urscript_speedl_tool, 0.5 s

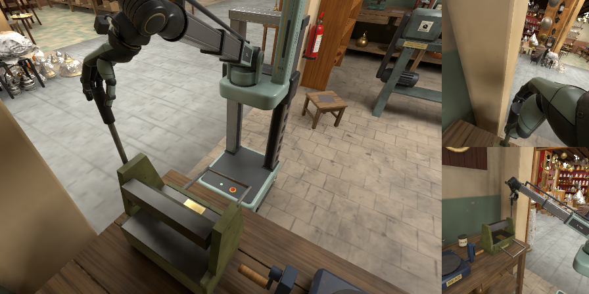R -288 273 487, -20 93 -32, -84 0 54, 45, tips 15 17 124, 21 77 125, 4 77 125, -12 78 121. Camera 781, 0 66 75, 100 0 0

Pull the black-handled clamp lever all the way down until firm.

speedl(in_tool([0.000, 0.000, 0.000, 0.00, 0.00, 0.00]), a=5)
rq_move(176)
set_thumb([0.000, 0.013, 0.000])
set_index([0.000, -0.016, 0.000])
set_middle([0.000, -0.016, 0.000])
set_ring([0.000, -0.017, 0.000])
